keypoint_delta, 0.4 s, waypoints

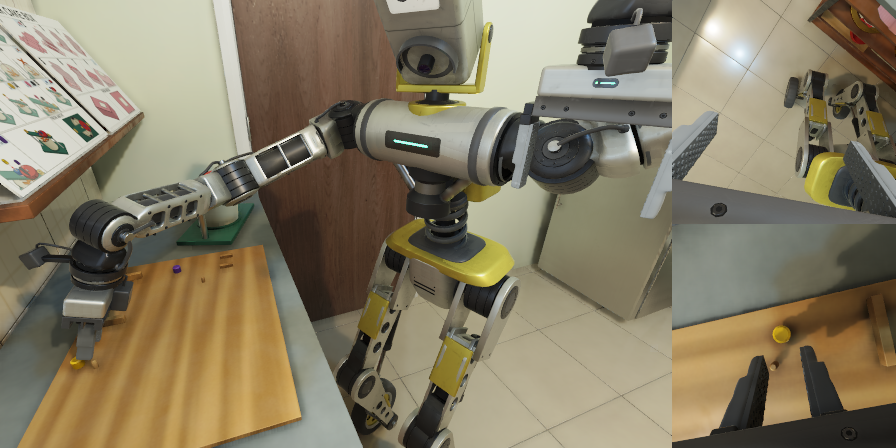R -403 392 394, -36 93 -12, -30 1 96, 29. L 257 132 339, 0 100 0, -67 0 74, 110. Base. Camera 441, -1 44 90, 100 3 0

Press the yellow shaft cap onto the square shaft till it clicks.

R492507498 L499500500
